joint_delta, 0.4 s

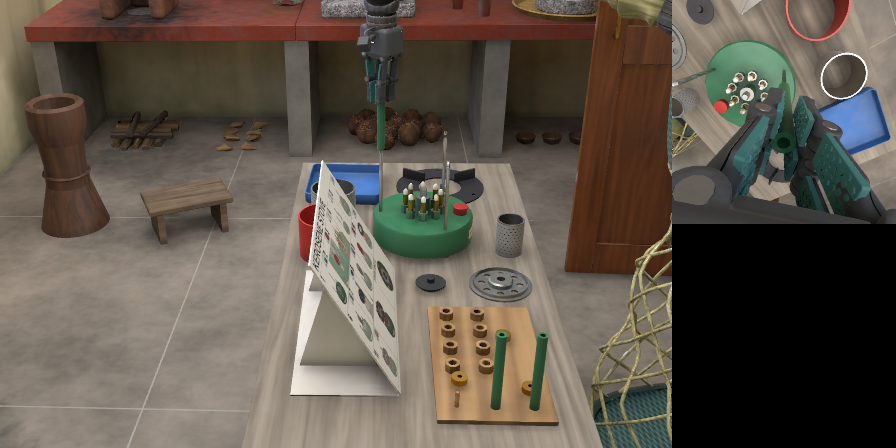R joints 106 51 77 102 100 88 -160, 753 -264 352, 0 0 -100, 50 -87 0, 12. Torso joints 735. Camera 1159 1412 943, -16 -87 -47, -98 19 -2

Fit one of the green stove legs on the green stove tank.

R454502489507462459506488
